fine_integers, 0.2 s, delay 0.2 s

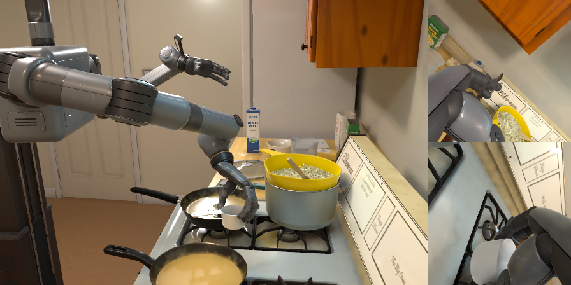R 571 -163 1048, -23 -51 -83, 91 -41 0, 55, tips 17 10 124, 27 81 125, 6 82 124, -15 75 121. L 502 308 1374, 36 -90 -24, -89 -41 19, 96, tips 17 13 122, 29 -106 123, 6 -107 125, -18 -107 121. Base. Camera 568 -1065 1507, -5 96 -28, 100 4 -3
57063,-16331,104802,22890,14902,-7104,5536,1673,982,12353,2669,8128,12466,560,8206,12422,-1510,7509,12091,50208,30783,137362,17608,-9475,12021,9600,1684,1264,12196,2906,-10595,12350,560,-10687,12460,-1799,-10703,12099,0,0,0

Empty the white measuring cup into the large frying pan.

57055,-16754,98821,22926,14852,-7100,4050,1804,2705,12172,2578,7121,12361,560,7646,12338,-1518,7308,12051,50202,30854,137349,17606,-9474,12022,9600,1683,1262,12196,2905,-10595,12350,560,-10686,12460,-1800,-10704,12098,0,0,2
